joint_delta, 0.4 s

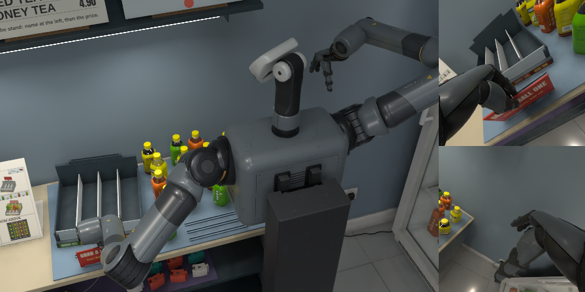R joints 49 130 -42 128 -73 47 -153, 440 -299 497, 0 0 -100, 100 -1 0, 96, tips 17 -13 122, 29 106 123, 6 107 125, -18 107 121. L joints -46 54 6 108 55 -27 -3, 300 522 90, -3 0 -100, -100 0 3, 1, tips 17 -36 124, 24 -54 125, 6 -54 125, -13 -40 66. Torso joints 917. Camera -858 415 1476, 73 -19 -66, -28 -96 -3

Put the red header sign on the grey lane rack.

R501502497501502498498500t500500500 L491502509511499496504499t503472487i499513493m500513492r500500497
